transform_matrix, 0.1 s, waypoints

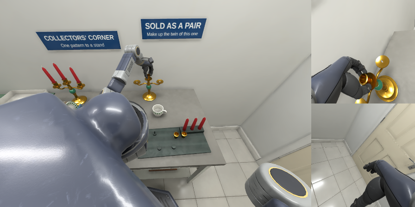R 398 -338 192, 0 0 -100, 100 0 0, 96, tips 15 -12 123, 21 106 124, 4 106 125, -13 107 122, -28 104 102. L 445 690 211, 0 0 -100, -91 -40 0, 29, tips 19 -25 124, 24 -70 125, 5 -68 125, -10 -43 56, -22 -41 51. Base. Head 55 46. Camera 79 68 664, 39 57 -72, 82 -57 0
right matrix: 0.000 1.000 -0.003 0.398 1.000 0.000 0.000 -0.338 0.000 -0.003 -1.000 0.192; gripper: 0.096; thumb: 0.015 -0.012 0.123; index: 0.021 0.106 0.124; middle: 0.004 0.106 0.125; ring: -0.013 0.107 0.122; little: -0.028 0.104 0.102
left matrix: 0.404 -0.915 0.000 0.445 -0.915 -0.404 0.003 0.690 -0.003 -0.001 -1.000 0.211; gripper: 0.029; thumb: 0.019 -0.025 0.124; index: 0.024 -0.070 0.125; middle: 0.005 -0.068 0.125; ring: -0.010 -0.043 0.056; little: -0.022 -0.041 0.051
base: 0.000 0.000 0.000
head: 0.963 0.804

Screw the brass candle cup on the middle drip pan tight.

right matrix: 0.000 1.000 -0.002 0.398 1.000 0.000 0.001 -0.339 0.001 -0.002 -1.000 0.192
left matrix: 0.408 -0.913 -0.003 0.445 -0.913 -0.408 -0.001 0.690 0.000 0.003 -1.000 0.212; gripper: 0.040; thumb: 0.017 -0.019 0.124; index: 0.024 -0.074 0.125; middle: 0.006 -0.075 0.125; ring: -0.010 -0.041 0.062; little: -0.021 -0.039 0.057
head: 0.953 0.805
